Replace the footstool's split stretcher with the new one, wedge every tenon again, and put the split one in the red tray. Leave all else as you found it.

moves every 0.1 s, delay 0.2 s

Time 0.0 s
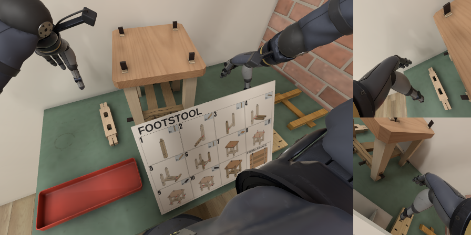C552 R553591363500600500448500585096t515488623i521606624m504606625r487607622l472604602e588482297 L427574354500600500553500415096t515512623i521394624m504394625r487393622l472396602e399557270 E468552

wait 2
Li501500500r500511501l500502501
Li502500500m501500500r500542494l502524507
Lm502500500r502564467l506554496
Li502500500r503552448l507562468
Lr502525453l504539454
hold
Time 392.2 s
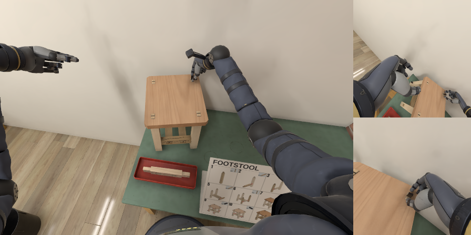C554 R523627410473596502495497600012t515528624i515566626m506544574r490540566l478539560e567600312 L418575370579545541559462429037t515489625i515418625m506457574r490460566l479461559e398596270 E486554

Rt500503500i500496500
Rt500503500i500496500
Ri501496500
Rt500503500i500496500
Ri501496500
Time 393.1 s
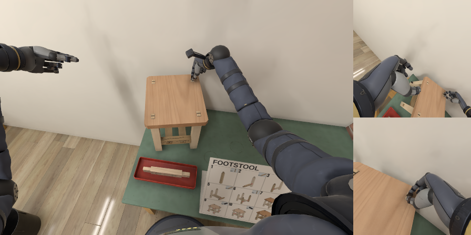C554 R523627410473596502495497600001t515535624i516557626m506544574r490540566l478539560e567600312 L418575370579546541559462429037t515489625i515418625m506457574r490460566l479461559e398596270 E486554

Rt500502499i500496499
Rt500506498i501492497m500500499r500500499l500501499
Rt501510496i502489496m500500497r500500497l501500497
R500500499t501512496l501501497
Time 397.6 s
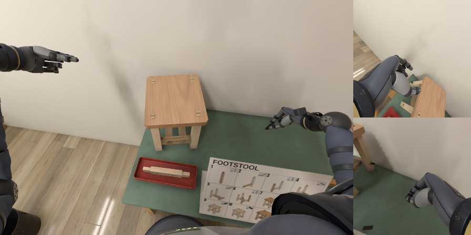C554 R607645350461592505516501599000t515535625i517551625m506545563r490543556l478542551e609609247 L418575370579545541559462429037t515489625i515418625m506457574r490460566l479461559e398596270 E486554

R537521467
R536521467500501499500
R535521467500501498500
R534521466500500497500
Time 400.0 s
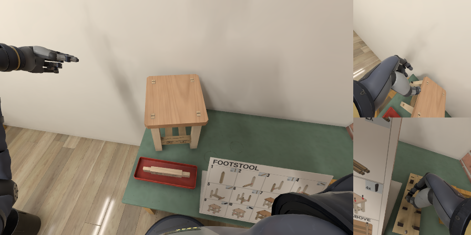C554 R647689287462592508527502596000t516535624i517551625m506545563r490543556l478542551e601610224 L418575370579545541559462429037t515489625i515418625m506457574r490460566l479461559e399596270 E486554

R501505501
R501505500500499501500
R500504500500499500500
R499504500499499498500
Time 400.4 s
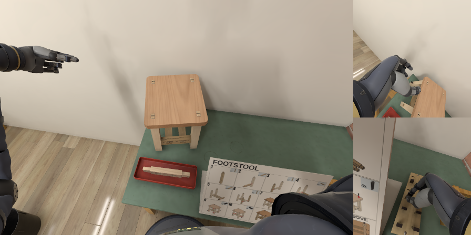C554 R647691287460592507525503597000t516535624i517551625m506545563r490543556l478542551e602610227 L418575370579546541559462429037t515489625i515418625m506457574r490460566l479461559e398596270 E486554

R498504500499500495500
R497504500499500493500
R496503500498500491500
R496503500498500491500
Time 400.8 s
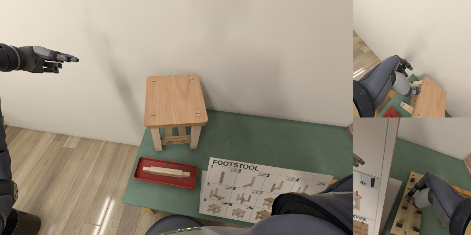C554 R647693287464593506524503597000t517536624i517551625m506545563r490543556l478542551e602611227 L418575370579546541559462429037t515489625i515418625m506457574r490460566l479461559e398596270 E486554

R497504500
R499504500
hold
hold
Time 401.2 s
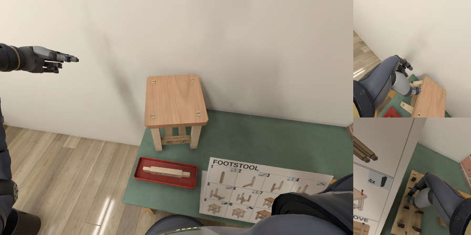C554 R646695287473596504524503597000t517536624i517551626m506545563r490543556l478542551e598612223 L418575370579545541559462429037t515489625i515418625m506457574r490460566l479461559e399596270 E486554

hold
hold
Rt500505499i500498500
Rt501500500i500501500
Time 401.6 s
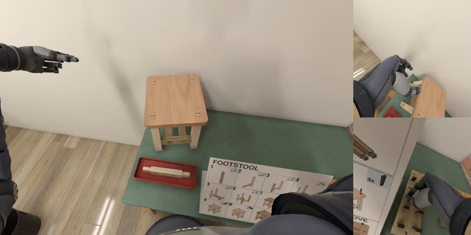C554 R646695287473596504524503597000t517536624i517551626m506545563r490543556l478542551e598612224 L418575370579546541559462429037t515489625i515418625m506457574r490460566l479461559e398596270 E486554

Rt500498500i500501500
Rt500497500i500501500
Rt500496500i500503501
Rt500492500i499510501m500499503r500499502l500499501
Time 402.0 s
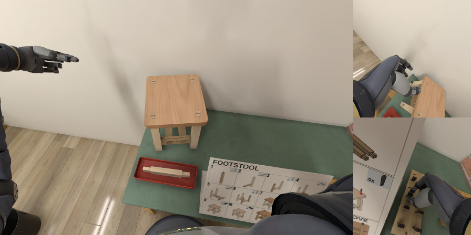C554 R646695287473596504524503597000t517534624i517554626m506545563r490543556l478542551e598612224 L418575370579546541559462429037t515489625i515418625m506457574r490460566l479461559e398596270 E486554

Rt499492500i498512500m500499505r500500504l501498505
Rt499496500i498509499m500500506r500498505l500499503
Rt499501500i499504499r500499503l501498505
Rm500501503r500500502l500499504
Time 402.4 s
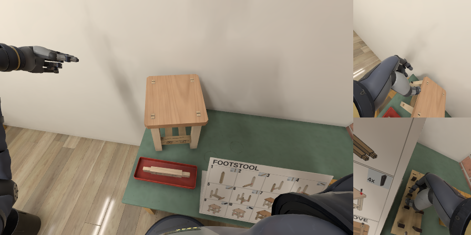C554 R646695287473596504524503597012t516527624i516563627m506544567r490542559l478540554e598612224 L418575370579546541559462429037t515489625i515418625m506457574r490460566l479461559e398596270 E486554

Rm500500502r500500502
Rm500500502
Rm500500502r500500502l501500502
Rr500500502
Rm500500501
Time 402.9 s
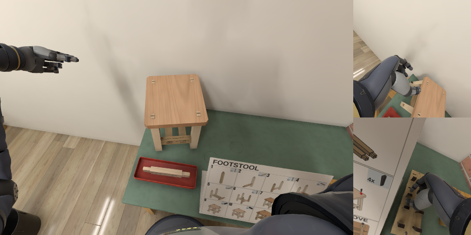C554 R646695287473596504524503597012t515528624i515565626m507545572r490541563l478539559e598612224 L418575370579546541559462429037t515489625i515418625m506457574r490460566l479461559e398596270 E486554

R500493500m500499501r500499501
R500480500r500499501
R501471502m500499501
R502469505500500501500r500499501
R505471513499501504500
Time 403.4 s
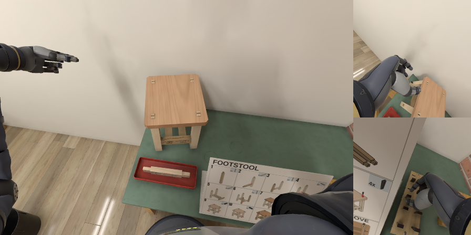C554 R646691287473596504524503597011t515528624i515565626m507544573r490541565l479539560e598611221 L418575370579546541559462429037t515489625i515418625m506457574r490460566l479461559e398596270 E486554

R508472525498503507500
R507471536496504509500
R502467541495505510500
R495464540494506510500
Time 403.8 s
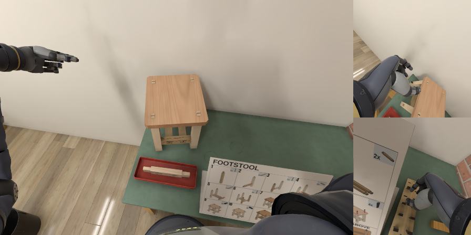C554 R648678293469595503526505596011t515528624i515565626m507544574r490540566l479539560e603607220 L418575370579545541559462429037t515489625i515418625m506457574r490460566l479461559e399596270 E486554

R487463538493507509500
R479464535492507509500
R474466534492508508500
R470468532492508508500
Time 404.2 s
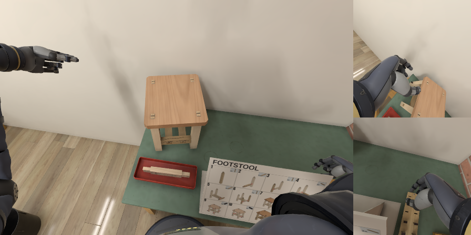C554 R646664310455589498532518593011t515528624i515565626m507544574r490540566l479539560e612602227 L418575370579546541559462429037t515489625i515418625m506457574r490460566l479461559e398596270 E486554

R467470531492508507500
R464472529492509507500
R461474529492509506500
R459477528492509506500
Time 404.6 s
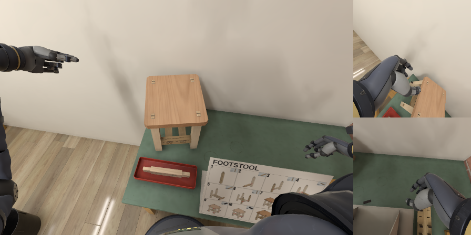C554 R633650324445584494540533586011t515528624i515565626m507544574r490540566l479539560e617599233 L418575370579546541559462429037t515489625i515418625m506457574r490460566l479461559e398596270 E486554

R458479528492510505500
R457482527492510505500e506496525
R456484528493510505500e505496528
R465489521495508503500
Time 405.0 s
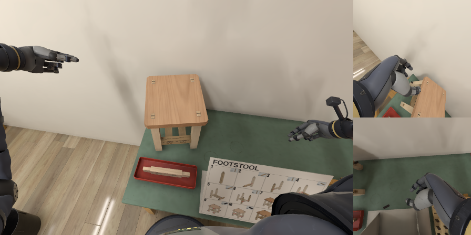C554 R615639336438578492548546575011t515528624i515565626m507544574r490540566l479539560e620597242 L418575370579546541559462429037t515489625i515418625m506457574r490460566l479461559e398596270 E486554

R483494510497504501500
hold
hold
hold
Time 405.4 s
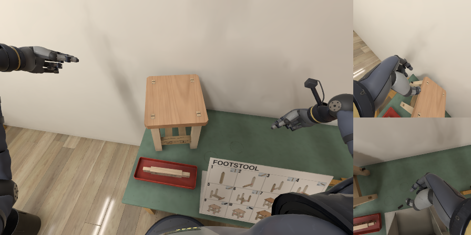C554 R601635344434575493554554565011t515528624i515565626m507544574r490540566l479539560e622596251 L418575370579546541559462429037t515489625i515418625m506457574r490460566l479461559e399596270 E486554

Rt500499500i500502500m500500501
Rt499491502i500512502m499499510r500499505l500499501
Rt499476502i501523502m498512533r499501524l501497513
Rt500468500i504534499m496541547r496528550l499509537
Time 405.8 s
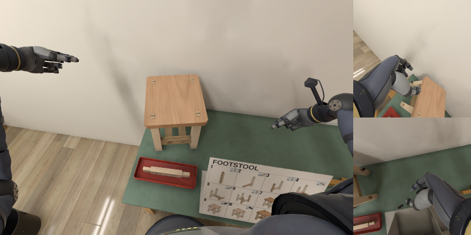C554 R601635344434575493553554565011t515528624i515565626m507544574r490540566l479539560e621596251 L418575370579546541559462429037t515489625i515418625m506457574r490460566l479461559e398596270 E486554

Rt501468497i502528496m498555540r496561549l493541547
Ri505518496m499546518r498560530l491562530
Rm501525502r500542506l494553507
Rt500497499m501513499r501514498
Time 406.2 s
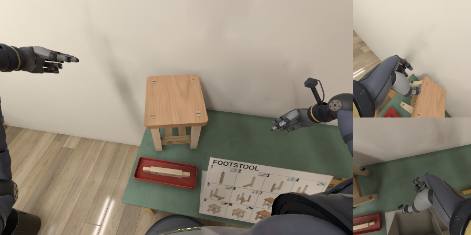C554 R601635344434575493553554565075t515498626i518599626m503577622r487563616l478547597e622596251 L418575370579546541559462429037t515489625i515418625m506457574r490460566l479461559e398596270 E486554

Rr501507499l501510496
hold
Rr500503500l500504498
hold
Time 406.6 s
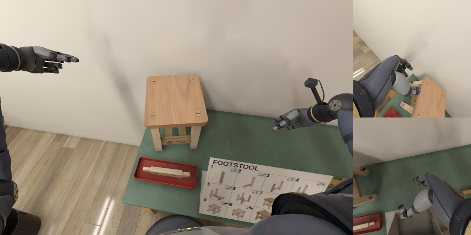C554 R601635344434575493553554565096t515488623i521602625m504605625r487604622l472600604e622596251 L418575370579546541559462429037t515489625i515418625m506457574r490460566l479461559e398596270 E486554

Lt500501500i500497501m500500503
Lt500507501i501490501m499497518r500502510l500500502
Lt500516500i504482500m498478540r498493535l501502520
Lt500520499i505482499m498456545r496463553l498484543
Lt500516498i502487498m499446533r495440544l493450545
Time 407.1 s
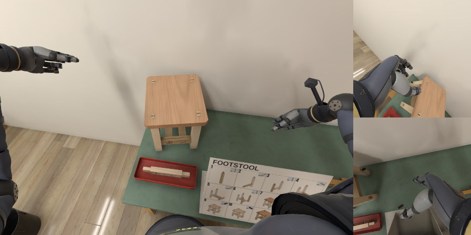C554 R601635344434575493553554565096t516488623i521603625m504606625r487607622l472604602e621596251 L418575370579546541559462429044t515493625i516411626m505456585r491461571l479461561e398596270 E486554

Li502493498m500457512r498446522l492437524
Lm500477501r502470504l494453502
Lm500490499r502485498l499480494
Ll500491496
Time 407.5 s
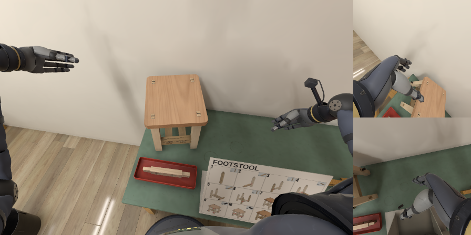C554 R601635344434575493553554565096t516488623i521603625m504606625r487607622l472604602e621596251 L418575370579545541559462429096t515512623i520396625m504400626r486404623l472409608e398596270 E486554

Lr500494499
hold
Lr500499500
hold
hold
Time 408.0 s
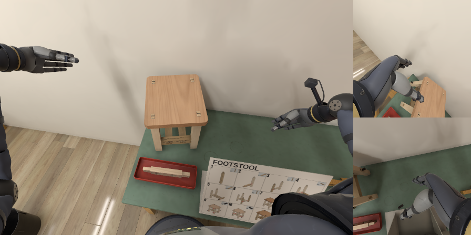C554 R601635344434575493553554565096t516488623i521603625m504606625r487607622l472604602e621596251 L418575370579546541559462429096t515512623i520397625m504394625r488393622l472397603e398596270 E486554

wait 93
R489499507499502501500t499513501i500493500m500491500r500492500l500494503 L510508502495502499500t500487501i501507500m500508500r500509500l500507504
R477498515498503502500t499516501i500490500m500487500r500488500l500491505 L522517504490504498500t500484501i501510500m500512500r500512500l500510505
R468496521498504503500t500515501i500489500m500487500r500488500 L531523506487504499500t500485501i500511500m500512500r500512500l500510505
R464496524497505503500t500512500i500490499m500488500r500488500l501494503 L535527507485503500500t500488500i500510500m500512500r500512500l500511503
R460495525496507502500t500506500i500496500m500489500r500488500l501492503 L538530507483500502500t500494500i500505500m500512500r500512500l500504501
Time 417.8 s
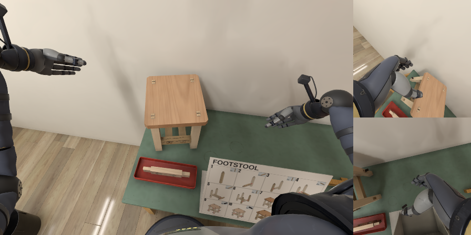C553 R595634349432573493554556563079t515501624i521594626m504596625r488597622l472597606e621597255 L424580371581548534556454431080t515499624i521406626m504403625r488403622l472405607e400596272 E486554

R458494526496508501500t500505500i500495500m500495500r500495500l501491502 L540531506482498503500t500495500i500504500m500505500r500505500l500505501
R456494525496508501500t500501500i500499500m499500500r500495500l500494501 L540533506483496503500i500504500m500505500r500504500
R456494525496509500500t500508500i500495500m500501500l500498500 L539534508484495503500t500499500i500499500m500501500r500502500
R456494525497510500500t500501500i500497500m500498500l499503499 L537536509484492502500t500493500i500503500m500503500e521496516
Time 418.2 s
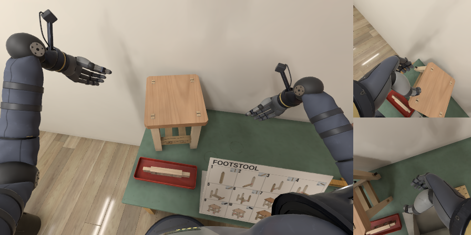C554 R578632359430571496559561554062t515509624i521587625m504585625r488586622l473586610e617599268 L440593373580557521558440444062t515491624i521413626m504414625r488414622l472413609e407595279 E486554

R455494524497510501500t500507500i500496500m500497500l499503498 L536537509486490502500t500499500m500501500e513491515
R454494523497510501500t500497500i500499500l499503499 L533537509488489503500t500494500i500504500m500502500e513492513
R455493523498510501500 L531535509490489503500t500503500i500501500m500501500e521496512
R456494523498510501500 L527532507493489503500m500500499e525501509
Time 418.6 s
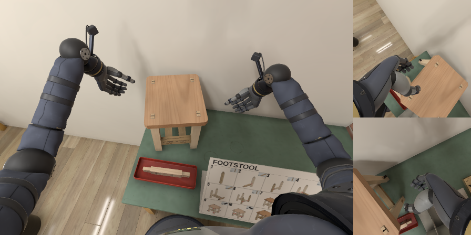C554 R558629370429570503565564541055t515514624i521583625m504584625r488584622l473583611e606603284 L456609377575564518565432466056t515487624i521416626m504416625r488416622l472414610e416593286 E486554

R458494521498510500500 L524526507496490504500m500499500e524502507
R463495518499509500500 L520521505498492505500e520501505
R469496515500507499500 L516516504499494505500
R474496512500505499500 L509509502
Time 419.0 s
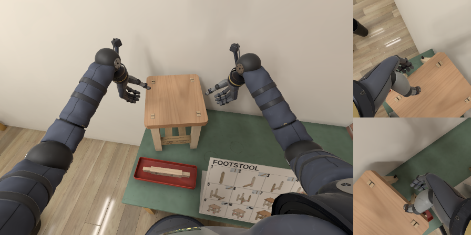C554 R540627380430570511570565529058t515511624i521583625m504584625r488584622l474582611e591604297 L467622380569569522573433483058t515489624i521417626m504417625r488416622l472414610e425592290 E486554

R479497509500504499500 L503503500500499501500
R489498505500503500500
R496500501
hold
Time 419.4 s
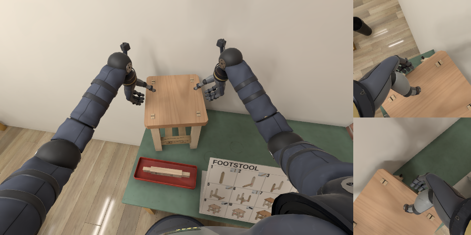C554 R530626385432571516573564524058t515510624i521583625m504584625r488584622l474582611e581604304 L470626381565572525576436487058t515489624i521417626m504416625r488416622l472414610e430592291 E486554

R501500500
hold
hold
R499507500 L500507500
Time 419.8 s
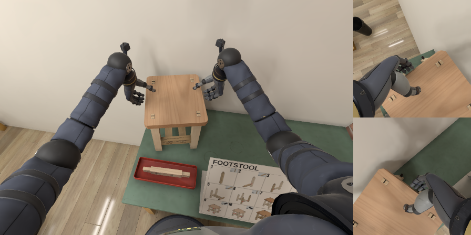C554 R530626385431571516573565523058t515510624i521583625m504584625r488584622l474582611e580604305 L470626381565572525576436487058t515489624i521417626m504416625r488416622l472414610e430592292 E486554

R499514500 L501514500
R498516499500500499500 L502517500
R498514499 L503514500
R496511499 L504511500
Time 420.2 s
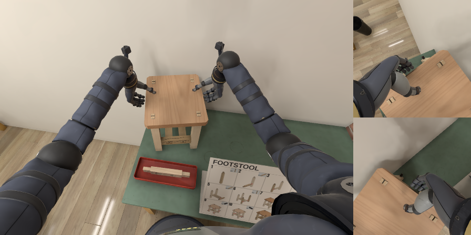C554 R530629385432571516573565523058t515510624i521583625m504584625r488584622l474582611e580605304 L470630381565572525575436487058t515489624i521417626m504416625r488416622l472414610e431593291 E486554

R495508499 L505508500
R493504499 L507504500
R492502500 L508502500
R494500500
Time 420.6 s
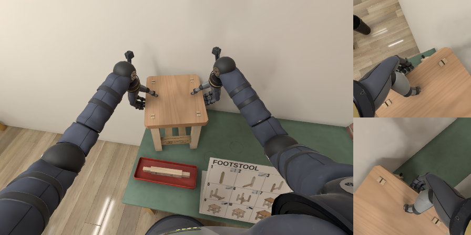C554 R528634385432572516573564523058t515510624i521583625m504584625r488584622l474582611e579606303 L472634381565572525576436487058t515489624i521417626m504416625r488416622l472414610e432595290 E486554

L502500500
hold
L500499500500500499500
hold
hold
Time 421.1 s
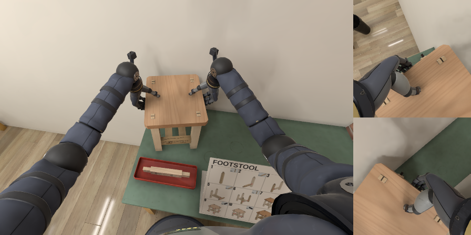C554 R526634385432572516573564523058t515510624i521584625m504584625r488584622l474582611e577607303 L474635381565572525576436487058t515489624i521416626m504416625r488416622l472414610e434595291 E486554

Ri500498500 Li500501500
hold
R499500499
R499499499
Ri500497500
Rl499504498
Rl499504498
Rl499504498
Rt500505500i500499500m500495500r500495500l499503498 Lt500495500i500500499m500505500r500505500l500503500
Rl499503498 Li500499500
Ri500499500m500495500r500495500l499503498 Lm500505500r500505500l500503499
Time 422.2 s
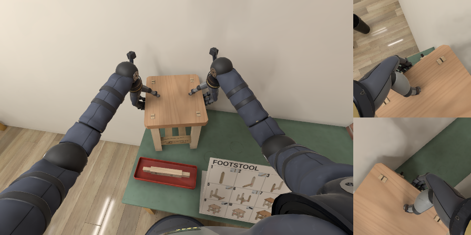C554 R526634385432572516573564523059t515510624i521584625m504584625r488584622l473583611e577607303 L474634381566571525575435487058t515490624i521416626m504416625r488416622l472414610e434595291 E486554

Rt500504500i500499500m500495500r500495500l499504498 Lt500496500m500505500r500505500l500503499
Rt500504500i500499500m500495500r500495500l499504498 Lt500496500m500505500r500505500l500504500
Rt500504500i500499500m500495500r500495500l499508498 Lt500496500m500505500r500505500l500506500
Rt500504500m500501500r500495500 Lt500496500m500505500r500505500l500506500
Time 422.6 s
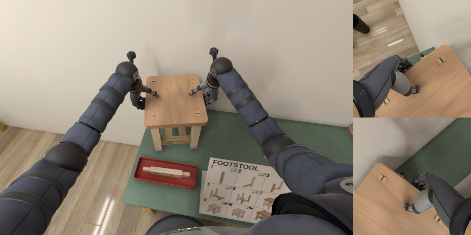C554 R526634385432572516573564523051t515515624i521585625m504578625r488578622l473582611e577607303 L474634381566571525575435487051t515485625i521415625m504422625r488422622l472419609e434595291 E486554

Rt500504500m500501500r500495500 Lt500496500m500505500r500505500l500505500
Rt500504500r500494500 L500500499t499500500m500505500r500505500l500501500
Rt500504500r500500499 Lt500497499i500502500m500501499r500499500
Rt500499500r500504499 Lt500488498i500506500m500502499
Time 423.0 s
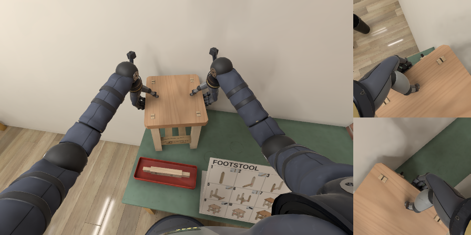C554 R526634385432572516573564523046t515520625i521585625m504576625r488572622l472590609e577607303 L474634381566571525575435487044t515481625i521415626m504428626r488428622l472425609e434595291 E486554

Rt500507498i500495500m500497499 Lt501480495i500510499m500504498l501501500
Rt501514497i500491500m500495499r500501500 Lt501480495i500510499m500505498
Rt501520494i500487499m500494498r500498500l500499500 Lt501479495i500511499m500508498r500501500l500503500
Rt501518495 Li500511499
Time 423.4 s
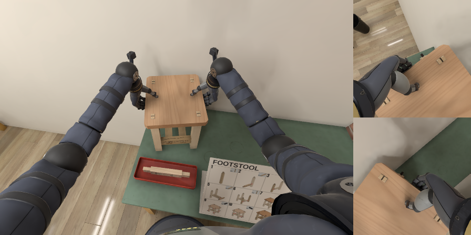C554 R526634385432572516573564523042t515523624i521585625m504576625r487575621l472590609e577607303 L474634381566571525575435487040t516478624i521418625m504428625r488427622l472424609e434595290 E486554

Rt501518495i500487499m501493498r500497500
Rl500499500 Lt500480495
Rl500498501
Rr501500500
